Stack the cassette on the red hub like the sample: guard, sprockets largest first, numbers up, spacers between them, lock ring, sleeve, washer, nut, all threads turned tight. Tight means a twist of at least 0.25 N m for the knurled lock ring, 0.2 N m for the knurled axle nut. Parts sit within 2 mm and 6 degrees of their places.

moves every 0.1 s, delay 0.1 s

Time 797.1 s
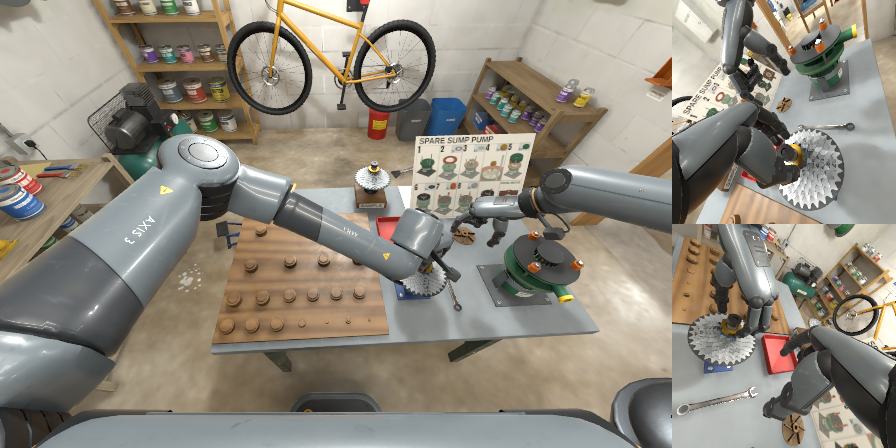C551 R587624344500600500420500561050t516501624i528591625m506544575r487540566e624536254 L558634328500600500423500436042t517482624i526424625m506424625r487460566e454553313 E500550

L496479498t500511500i501489500m500489500e497482502
L486480493500498500500t500516500i501484500m500484500
L475487486500497500500t500513500i501487500m500487500
L466491482500495500500
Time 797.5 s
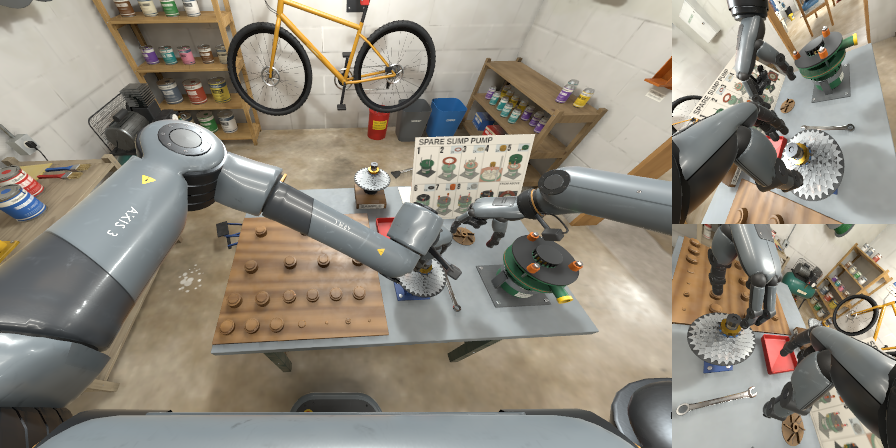C551 R587625344500600500420500561050t516501624i528591625m506544575r487540566e623536255 L552627325500600500425500434071t517497624i528409625m506409625r487460566e447548314 E500550

L462490481500493500500
L465488482499489500500e473491498
L470486484499485501500t500501500
L473484485500484501500
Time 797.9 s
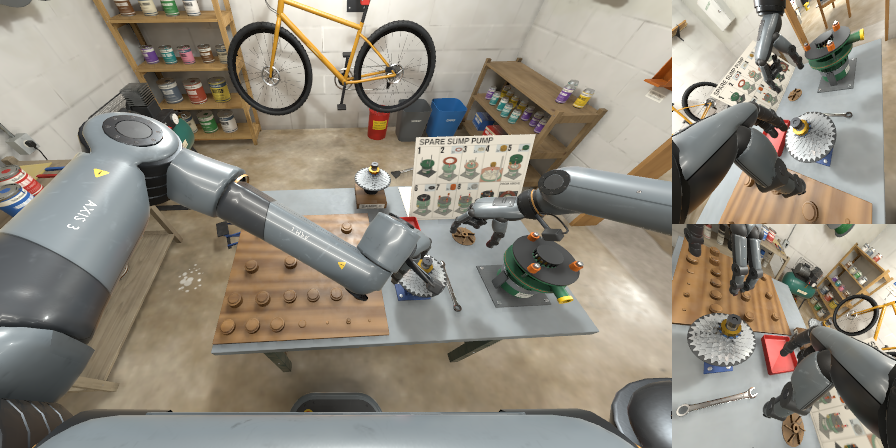C551 R588625344500600500420500561050t516501624i528591625m506544575r487540566e624536254 L537621317501600500437500423077t517500624i528407625m506406625r487460566e435545313 E500550

L475482486500484501500
L479484488500487501500
L484489491500490500500
L491494495
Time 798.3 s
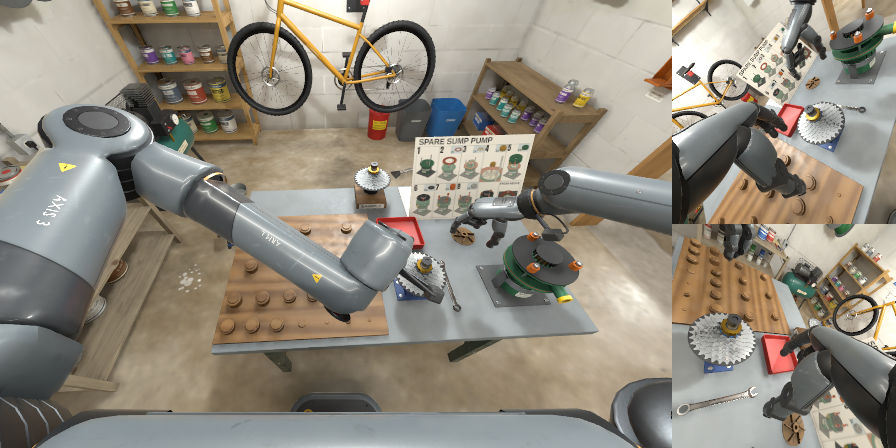C551 R588625344500600500420500561050t516501624i528591625m506544575r487540566e624536255 L528615312501600500453501412078t517501624i528407625m506406625r487460566e430543312 E500550

L497498499499498501500
hold
hold
hold
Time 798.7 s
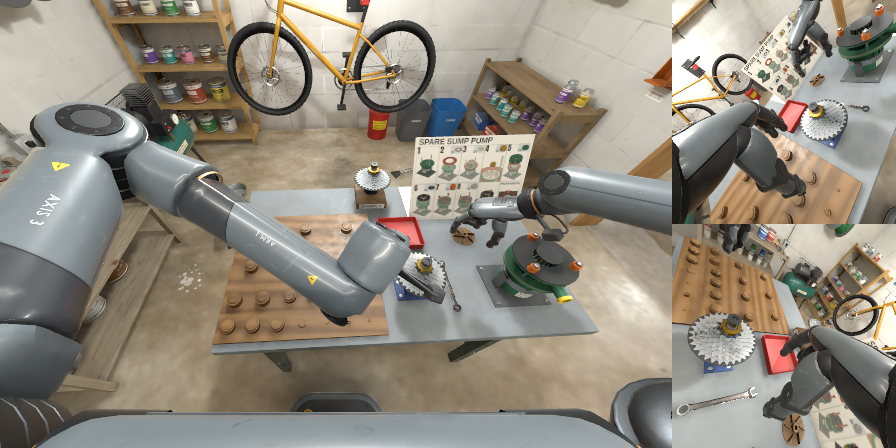C551 R587625344500600500420500561050t516501624i528591625m506544575r487540566e624536254 L527614312500600499455499411078t517501624i528407625m506406625r487460566e429542312 E500550

hold
hold
hold
hold
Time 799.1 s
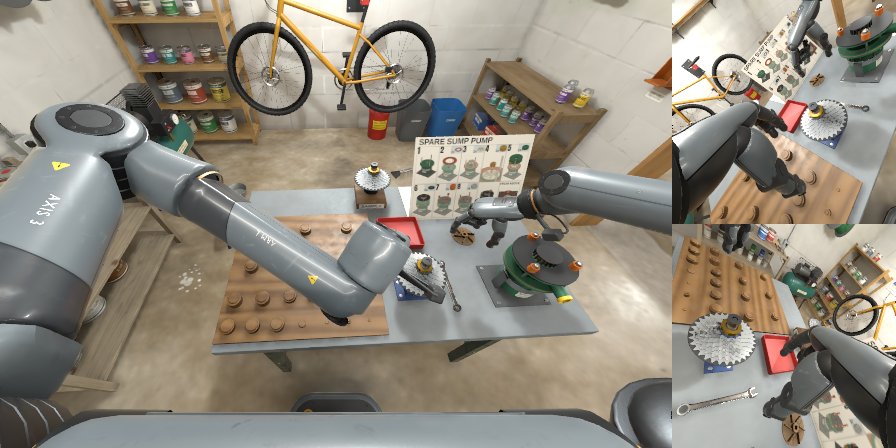C551 R588625344500600500420500561050t516501624i528591625m506544575r487540566e624536254 L527614312500600499455499411078t517501624i528407625m506406625r487460566e430542312 E500550

hold
hold
hold
hold
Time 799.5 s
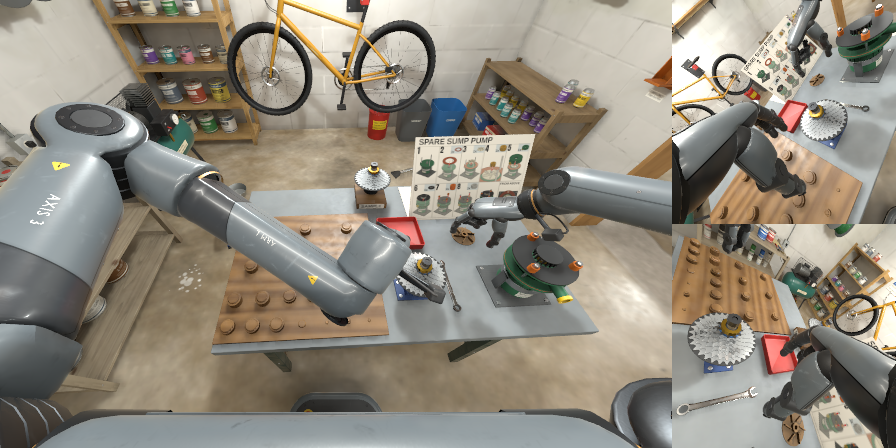C551 R587625344500600500420500561050t516501624i528591625m506544575r487540566e624536254 L527614312500600499455499411078t517501624i528407625m506406625r487460566e430542312 E500550

hold
hold
hold
hold
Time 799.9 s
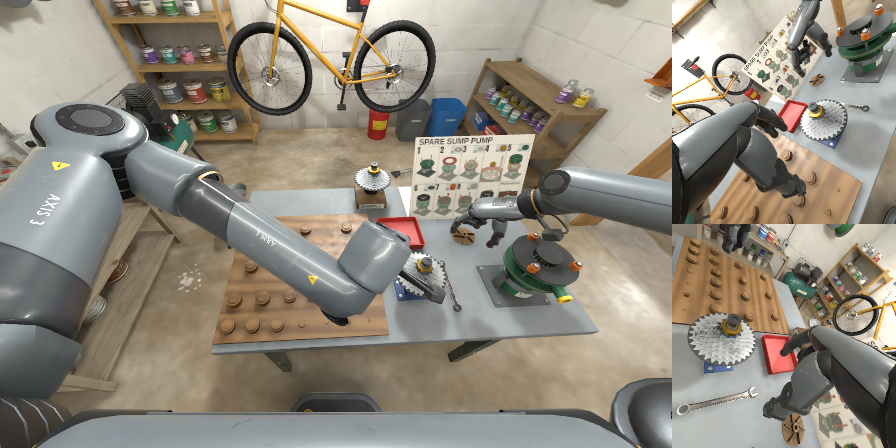C551 R588625344500600500420500561050t516501624i528591625m506544575r487540566e624536254 L527614312500600499455499411078t517501624i528407625m506406625r487460566e430542312 E500550

done
